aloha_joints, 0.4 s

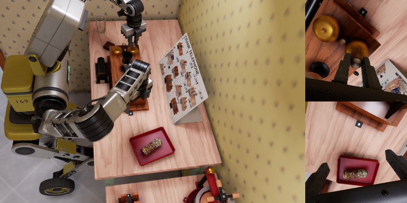R joints 143 29 -126 109 -48 75 111, 379 -121 921, 0 0 -100, 79 61 0, 110. L joints 129 52 -113 108 115 -91 168, 401 232 910, 0 0 -100, 89 45 0, 22. Torso joints 232. Base. Camera 260 -723 1844, 17 54 -83, 98 -15 10
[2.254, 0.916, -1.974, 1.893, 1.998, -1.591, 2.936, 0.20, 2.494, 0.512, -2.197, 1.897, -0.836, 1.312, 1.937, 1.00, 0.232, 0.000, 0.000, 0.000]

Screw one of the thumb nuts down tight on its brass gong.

[2.232, 0.925, -1.983, 1.909, 1.974, -1.568, 2.938, 0.00, 2.494, 0.513, -2.197, 1.898, -0.837, 1.312, 1.937, 1.00, 0.232, 0.000, 0.000, 0.000]
